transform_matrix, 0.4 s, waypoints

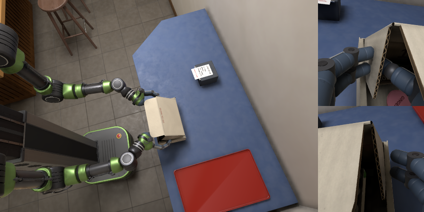R 592 -104 124, 92 14 -38, 11 -99 -9, 45, tips 0 -31 145, 12 32 146, -12 31 146. L 591 108 125, 92 -13 -37, -10 -99 9, 0, tips 0 10 143, 12 -4 144, -12 -6 144. Base. Camera 607 -314 1137, -2 35 -93, 98 -18 -9
right matrix: 0.388 0.111 0.915 0.592 -0.039 -0.990 0.136 -0.104 0.921 -0.088 -0.380 0.124; gripper: 0.045; thumb: 0.000 -0.031 0.145; index: 0.012 0.032 0.146; middle: -0.012 0.031 0.146
left matrix: 0.382 -0.098 0.919 0.591 0.048 -0.991 -0.125 0.108 0.923 0.092 -0.374 0.125; gripper: 0.000; thumb: 0.000 0.010 0.143; index: 0.012 -0.004 0.144; middle: -0.012 -0.006 0.144
base: 0.000 0.000 0.000

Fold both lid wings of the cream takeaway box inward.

right matrix: 0.387 0.112 0.915 0.592 -0.038 -0.990 0.137 -0.105 0.921 -0.088 -0.379 0.123; gripper: 0.076; thumb: 0.000 -0.046 0.146; index: 0.012 0.045 0.145; middle: -0.012 0.046 0.146
left matrix: 0.384 -0.097 0.918 0.592 0.046 -0.991 -0.125 0.107 0.922 0.091 -0.376 0.124; thumb: 0.000 -0.002 0.137; index: 0.012 0.013 0.135; middle: -0.012 -0.001 0.142
